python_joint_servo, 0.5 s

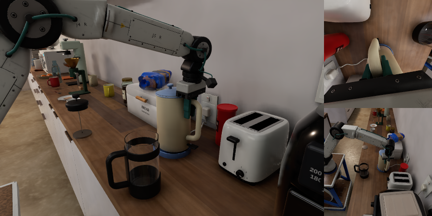R joints 7 30 76 3 76 -110, 902 -93 173, -2 6 -100, -98 -22 0, 20. Camera 439 -586 436, 54 77 -34, 81 -58 -2
arm.servo_j([0.114, 0.520, 1.325, 0.061, 1.320, -1.918])
arm.gripper.move(0.020)

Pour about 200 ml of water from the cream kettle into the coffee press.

arm.servo_j([0.168, 0.467, 1.240, 0.069, 1.468, -1.971])
arm.gripper.move(0.001)
